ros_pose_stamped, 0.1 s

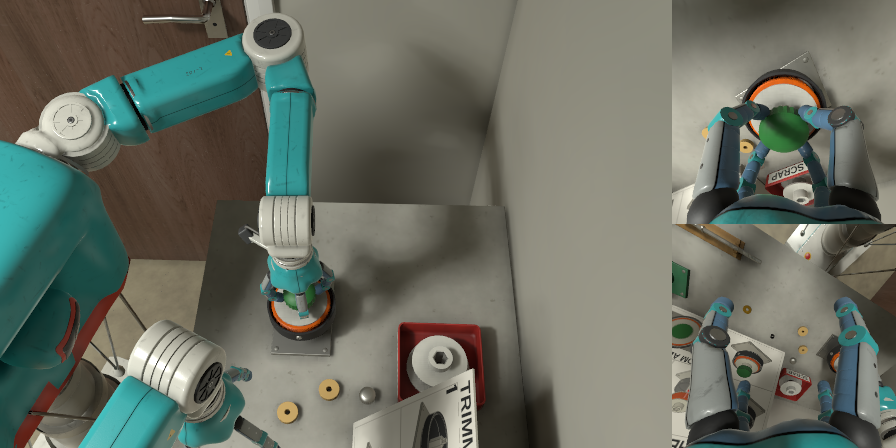R 418 -27 1031, 0 0 -100, 0 100 0, 126, tips 0 -73 123, 72 0 123, 0 72 123, -72 0 123. L 395 244 876, -1 0 -100, -54 84 0, 47, tips 0 30 123, 30 0 123, 0 -30 123, -30 0 123. Camera 657 -174 1830, -22 49 -84, 93 36 -4
right_pose: {position: {x: 0.4180, y: -0.0267, z: 1.0306}, orientation: {x: 0.000, y: -1.000, z: 0.000, w: 0.001}}
right_gripper: {position: 0.1261}
right_thumb: {thumb_x: 0.0000, thumb_y: -0.0726, thumb_z: 0.1232}
right_index: {index_x: 0.0724, index_y: 0.0000, index_z: 0.1233}
right_middle: {middle_x: 0.0000, middle_y: 0.0724, middle_z: 0.1233}
right_ring: {ring_x: -0.0724, ring_y: 0.0000, ring_z: 0.1233}
left_pose: {position: {x: 0.3949, y: 0.2436, z: 0.8765}, orientation: {x: 0.283, y: -0.959, z: -0.001, w: 0.003}}
left_gripper: {position: 0.0466}
left_thumb: {thumb_x: 0.0000, thumb_y: 0.0298, thumb_z: 0.1226}
left_index: {index_x: 0.0298, index_y: 0.0000, index_z: 0.1228}
left_middle: {middle_x: 0.0000, middle_y: -0.0303, middle_z: 0.1226}
left_ring: {ring_x: -0.0302, ring_y: 0.0000, ring_z: 0.1226}

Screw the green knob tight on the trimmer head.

right_pose: {position: {x: 0.4177, y: -0.0269, z: 1.0306}, orientation: {x: -0.001, y: -1.000, z: 0.000, w: 0.001}}
left_pose: {position: {x: 0.3947, y: 0.2433, z: 0.8771}, orientation: {x: 0.292, y: -0.957, z: -0.001, w: 0.003}}
left_gripper: {position: 0.0470}
left_thumb: {thumb_x: 0.0000, thumb_y: 0.0313, thumb_z: 0.1226}
left_index: {index_x: 0.0313, index_y: 0.0000, index_z: 0.1229}
left_middle: {middle_x: 0.0000, middle_y: -0.0318, middle_z: 0.1226}
left_ring: {ring_x: -0.0318, ring_y: 0.0000, ring_z: 0.1227}
